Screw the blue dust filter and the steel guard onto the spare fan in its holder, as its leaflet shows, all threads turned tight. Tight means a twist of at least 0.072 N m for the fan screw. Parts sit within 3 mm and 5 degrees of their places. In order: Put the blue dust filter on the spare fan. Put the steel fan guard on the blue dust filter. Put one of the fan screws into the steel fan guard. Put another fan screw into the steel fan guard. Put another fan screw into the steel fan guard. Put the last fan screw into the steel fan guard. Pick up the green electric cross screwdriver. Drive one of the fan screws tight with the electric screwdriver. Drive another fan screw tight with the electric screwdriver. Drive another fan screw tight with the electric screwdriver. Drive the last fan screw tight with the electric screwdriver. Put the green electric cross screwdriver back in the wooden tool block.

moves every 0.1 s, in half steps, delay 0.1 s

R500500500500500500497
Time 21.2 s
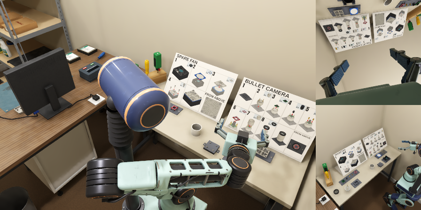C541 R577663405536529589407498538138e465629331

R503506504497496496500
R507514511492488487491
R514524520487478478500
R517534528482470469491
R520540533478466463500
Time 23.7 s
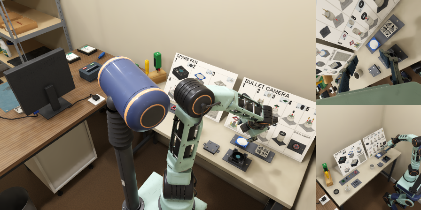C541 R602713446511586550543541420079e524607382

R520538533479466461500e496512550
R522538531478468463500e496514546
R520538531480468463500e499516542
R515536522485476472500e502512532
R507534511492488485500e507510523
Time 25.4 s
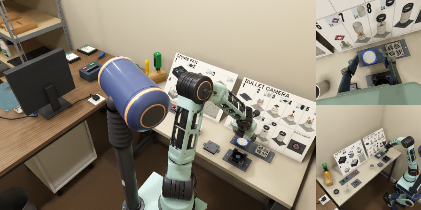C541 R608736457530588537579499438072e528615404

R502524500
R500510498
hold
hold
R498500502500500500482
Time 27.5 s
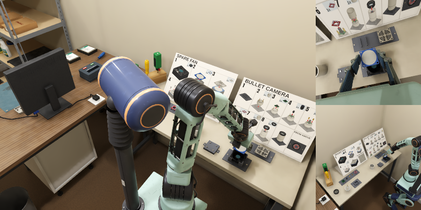C541 R598731436531587539578500438059e524607382

R487524472
hold
R501506496
hold
hold
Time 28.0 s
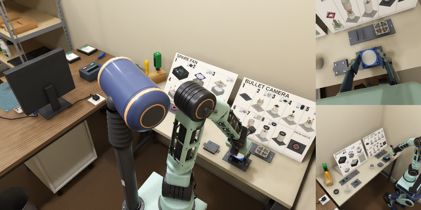C541 R596734431530587538578500438059e524606377

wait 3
R500506500498500500500
R498512500
R500514502
R500512500
R500512500500498500500
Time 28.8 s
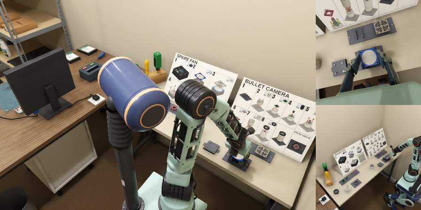C541 R596737431531588537578499438059e525607380

R500510500
R500508500
hold
hold
R500502502498500500511
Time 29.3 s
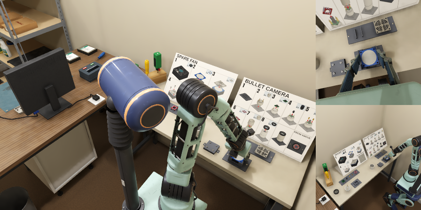C541 R596738431530588537579499438059e526607382

hold
R500502500500500500500
hold
hold
hold
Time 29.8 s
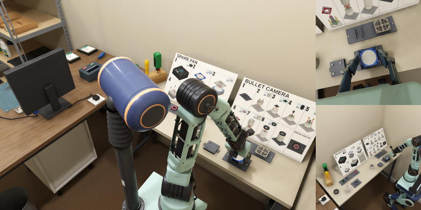C541 R596739431531588537579499438070e526607382

R500480502
R510462503
R543464509500500500503e496502514
R578480520500500500505
R597490528
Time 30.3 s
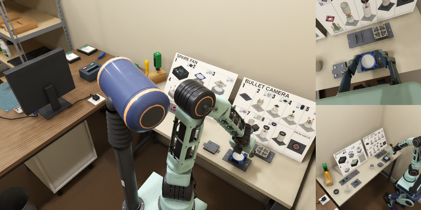C541 R599733431531588537579499438072e524607380

R602496525502502500503
R600498525
R588500523
R557510515
R525518509
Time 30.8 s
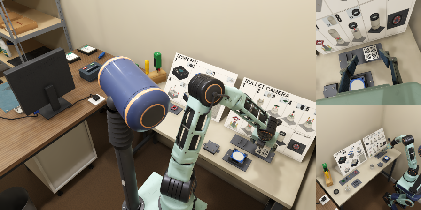C541 R627732439530588537578500438078e537616402

R510512503
hold
hold
R498500500
hold
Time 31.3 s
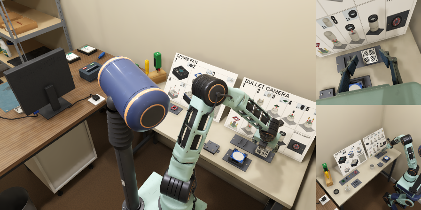C541 R629734440530588538578500438078e540618404

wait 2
R503512504502500500497
R505526509
R505532509500500500497
R503530504
R504522502e512512514
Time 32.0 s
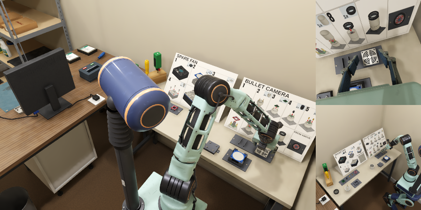C541 R630739441530587538578500438073e543620406

R502518500e509510511
Re503504504
hold
hold
R500500500500498500482
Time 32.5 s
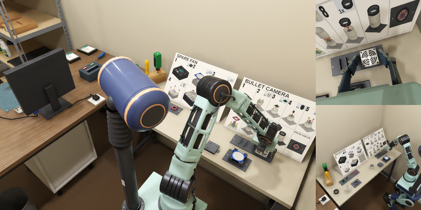C541 R630743441530587538578500437073e545622408

hold
hold
hold
hold
hold
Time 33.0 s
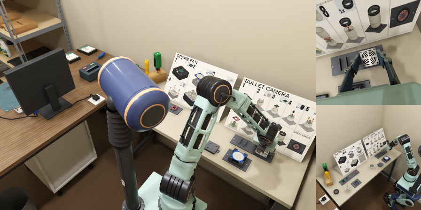C541 R630743441530587538579500438059e545622408

R500500500500500500495
hold
hold
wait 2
R500484500
R498464500
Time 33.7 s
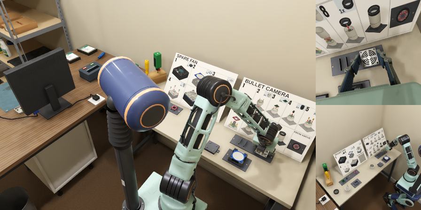C541 R630743441530587538579500438059e545622408

R484450496
R467450490
R440466480
R418486476
R408496474
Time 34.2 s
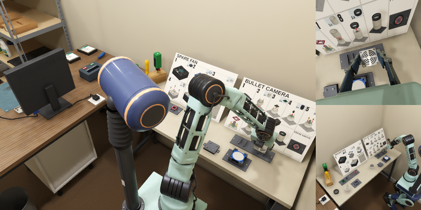C541 R623732439530587538579500438059e535614399

R407500472
R413502473
R422506476
R449514486
R477520493
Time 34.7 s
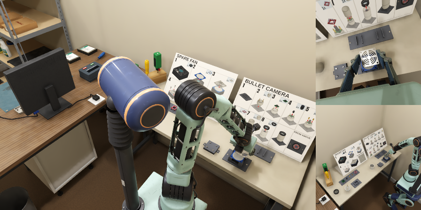C541 R598731432531587539579500438059e524606377

R492516497
hold
hold
hold
hold
hold
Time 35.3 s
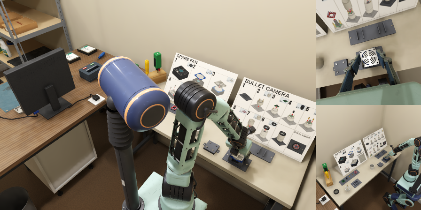C541 R595734431530587538579500438059e524606377

hold
R500508500
R502516500498500498500
R502518500
R500514498
R498508500
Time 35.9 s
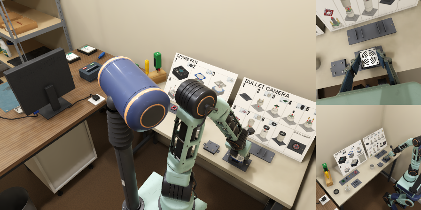C541 R596737431531587537579499438059e525607380

hold
R500502500
hold
hold
R500502500500500500511
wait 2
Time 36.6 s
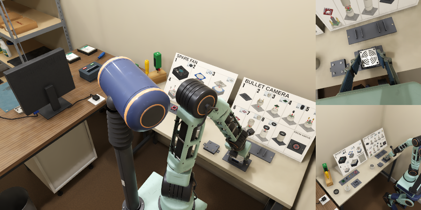C541 R596738431531587538579499438059e525607381

hold
hold
hold
R498478502
R493460505498500502485
R484470516493500509500e479496487
